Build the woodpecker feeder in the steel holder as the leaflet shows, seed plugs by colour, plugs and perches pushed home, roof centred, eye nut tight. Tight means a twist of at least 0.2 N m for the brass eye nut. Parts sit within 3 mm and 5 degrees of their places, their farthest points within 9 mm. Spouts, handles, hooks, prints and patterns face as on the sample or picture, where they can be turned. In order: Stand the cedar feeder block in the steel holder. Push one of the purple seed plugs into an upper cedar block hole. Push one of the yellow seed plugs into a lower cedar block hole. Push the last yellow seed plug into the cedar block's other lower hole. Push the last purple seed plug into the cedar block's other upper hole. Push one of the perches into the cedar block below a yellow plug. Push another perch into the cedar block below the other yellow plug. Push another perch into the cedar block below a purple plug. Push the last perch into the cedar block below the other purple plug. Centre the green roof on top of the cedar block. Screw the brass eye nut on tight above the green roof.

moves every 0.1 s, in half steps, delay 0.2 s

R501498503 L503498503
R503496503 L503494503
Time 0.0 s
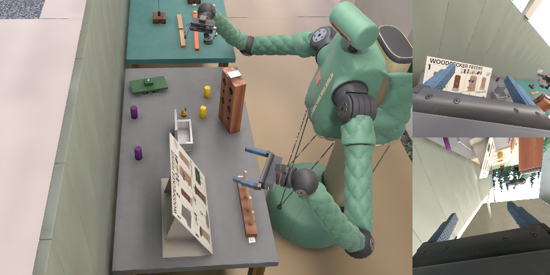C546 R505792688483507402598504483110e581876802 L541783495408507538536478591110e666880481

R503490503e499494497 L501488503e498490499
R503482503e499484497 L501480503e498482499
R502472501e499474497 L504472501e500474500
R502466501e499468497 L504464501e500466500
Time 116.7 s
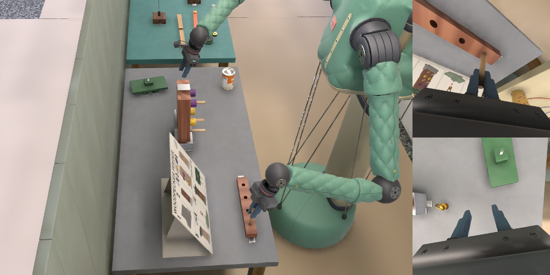C546 R487849697465593489470500595046e574783808 L559857496466593485542500409012e694849524

L485482535485512524500
L478488556483514530500
L474492573482516532500
L470492583482516532500
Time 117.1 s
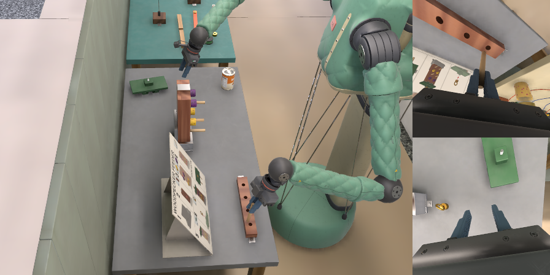C546 R487849697465593489470500595046e574783808 L557853499456588481537499407012e698850526

L470492591483516530500
L468490595482514532500
L470488597482514532500
L470486602482516532500
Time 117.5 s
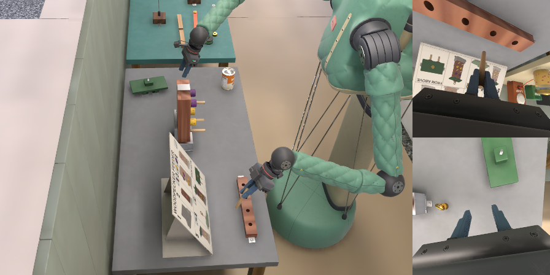C546 R487849697465593489470500595046e574783808 L550852517435572477527493404012e704854538

L472484603484516533500
L472482603484516533500
L471480604482516532500
L473478607482516532500
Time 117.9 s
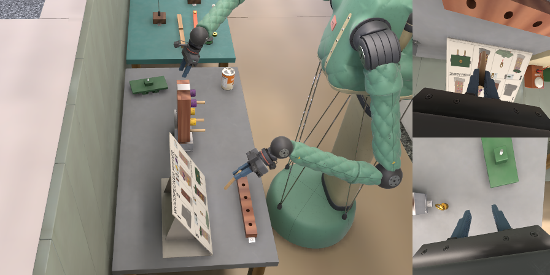C546 R487849697465593489470500595046e574783808 L543849538418552477519486403012e708860552

L473476605482516532500
L474476603483516530500
L475474601483516530500
L474474603482516532500
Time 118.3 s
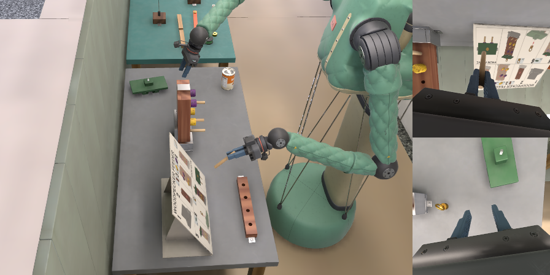C546 R487849697465593489470500595046e574783808 L537844561406529481512476404012e709864568

L473474601482516532500
L473472599484516533500
L473470594484516533500
L472472592482516532500
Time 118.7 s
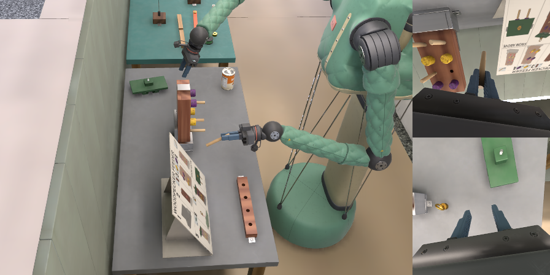C546 R487849697465593489470500595046e574783808 L531839583401505490508466406012e707867583

L470474583483516530500
L469476570484514528500
L469482544488512523500
L472488524492508516500
